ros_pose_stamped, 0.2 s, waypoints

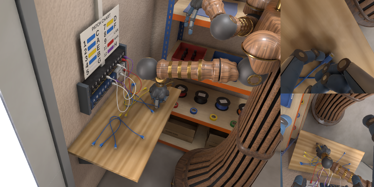R 356 -166 592, -19 15 -97, 43 90 5, 195, tips 0 -110 179, 109 0 179, 0 109 179, -109 0 179. L 523 -45 23, -1 -1 -100, -100 -8 1, 0, tips 0 -21 147, 20 0 179, 0 24 104, -20 0 179. Base. Camera 266 1226 1254, 22 -72 -66, -94 -34 5
right_pose: {position: {x: 0.3555, y: -0.1657, z: 0.5921}, orientation: {x: -0.218, y: -0.968, z: -0.051, w: 0.112}}
right_gripper: {position: 0.1954}
right_thumb: {thumb_x: 0.0000, thumb_y: -0.1097, thumb_z: 0.1789}
right_index: {index_x: 0.1094, index_y: 0.0000, index_z: 0.1790}
right_middle: {middle_x: 0.0000, middle_y: 0.1095, middle_z: 0.1790}
right_ring: {ring_x: -0.1094, ring_y: 0.0000, ring_z: 0.1790}
left_pose: {position: {x: 0.5231, y: -0.0452, z: 0.0225}, orientation: {x: 0.735, y: -0.678, z: -0.004, w: 0.007}}
left_gripper: {position: 0.0000}
left_thumb: {thumb_x: 0.0000, thumb_y: -0.0211, thumb_z: 0.1474}
left_index: {index_x: 0.0202, index_y: -0.0002, index_z: 0.1789}
left_middle: {middle_x: 0.0000, middle_y: 0.0245, middle_z: 0.1043}
left_ring: {ring_x: -0.0196, ring_y: -0.0002, ring_z: 0.1792}
base: {forward: 0.0000, left: 0.0000, turn_left: 0.000}

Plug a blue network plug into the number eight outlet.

right_pose: {position: {x: 0.3555, y: -0.1659, z: 0.5921}, orientation: {x: -0.218, y: -0.968, z: -0.051, w: 0.112}}
right_thumb: {thumb_x: 0.0000, thumb_y: -0.1096, thumb_z: 0.1789}
right_middle: {middle_x: 0.0000, middle_y: 0.1094, middle_z: 0.1790}
left_pose: {position: {x: 0.5234, y: -0.0457, z: 0.0214}, orientation: {x: 0.735, y: -0.678, z: -0.004, w: 0.007}}
left_thumb: {thumb_x: 0.0000, thumb_y: -0.0262, thumb_z: 0.1423}
left_index: {index_x: 0.0201, index_y: -0.0002, index_z: 0.1789}
left_middle: {middle_x: 0.0000, middle_y: 0.0254, middle_z: 0.1113}
left_ring: {ring_x: -0.0204, ring_y: 0.0004, ring_z: 0.1785}
